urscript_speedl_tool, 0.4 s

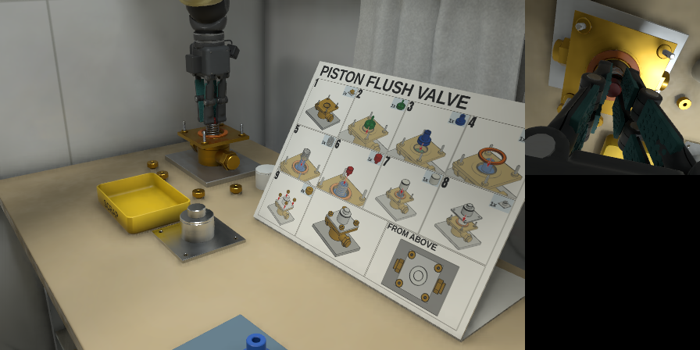R -111 315 1115, 0 100 0, 57 0 -82, 13. Camera 437, 0 38 92, 100 0 0

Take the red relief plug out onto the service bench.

speedl(in_tool([-0.002, 0.007, -0.042, 0.00, 0.00, 0.00]), a=5)
rq_move(239)
